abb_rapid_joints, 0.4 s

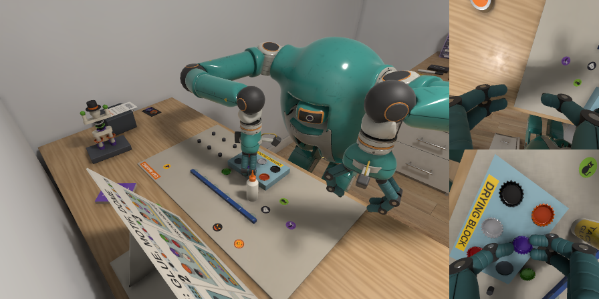R joints 111 38 -68 104 92 -95 54, 435 14 26, -1 1 -100, 81 59 0, 22, tips 0 -23 129, 12 15 130, -12 16 130. L joints 105 96 -60 118 -72 97 -27, 427 318 118, 0 0 -100, 24 -97 0, 48, tips 0 33 130, 12 -32 131, -12 -32 131. Torso joints 381. Base. Camera 880 442 557, -51 -63 -59, -75 66 -5
T_ROB_R: MoveAbsJ [111.5,38.2,-68.4,104.0,91.5,-94.6,53.8], vmax, fine, tool0;
T_ROB_R: g_MoveTo 21.6;
T_ROB_R: Set_thumb [0.0,-23.2,129.4];
T_ROB_R: Set_index [11.5,15.3,130.0];
T_ROB_R: Set_middle [-11.5,15.6,130.1];
T_ROB_L: MoveAbsJ [105.2,96.4,-60.2,118.1,-71.9,96.8,-26.9], vmax, fine, tool0;
T_ROB_L: g_MoveTo 47.7;
T_ROB_L: Set_thumb [0.0,32.9,129.8];
T_ROB_L: Set_index [11.5,-31.8,130.8];
T_ROB_L: Set_middle [-11.5,-31.8,130.8];
Set_torso [381.5];
Set_base [0.0,0.0,0.0];

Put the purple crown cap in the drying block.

T_ROB_R: MoveAbsJ [111.4,38.2,-68.5,104.0,91.5,-94.6,53.8], vmax, fine, tool0;
T_ROB_R: g_MoveTo 29.9;
T_ROB_R: Set_thumb [0.0,-28.2,129.4];
T_ROB_R: Set_index [11.5,20.1,129.9];
T_ROB_R: Set_middle [-11.5,20.4,130.0];
T_ROB_L: g_MoveTo 48.4;
T_ROB_L: Set_thumb [0.0,33.2,130.5];
T_ROB_L: Set_index [11.5,-31.7,130.5];
T_ROB_L: Set_middle [-11.5,-31.7,130.5];
